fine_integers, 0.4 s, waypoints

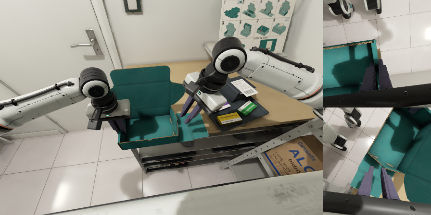R 389 -138 957, 5 20 -98, 92 38 12, 21. L 403 123 888, 0 0 -100, 0 100 0, 9. Base. Head -8 52. Camera 144 -11 1352, 61 -9 -79, -14 -99 0
38864,-13776,95715,-16860,-25449,-3003,2096,40267,12278,88846,74,-31401,1,854,0,0,0,-1396,9088

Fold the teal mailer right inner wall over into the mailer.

37065,-18058,94777,-10257,-28760,-5457,5596,40783,12560,88701,-1155,-31379,33,0,0,5,-2,-1422,9077
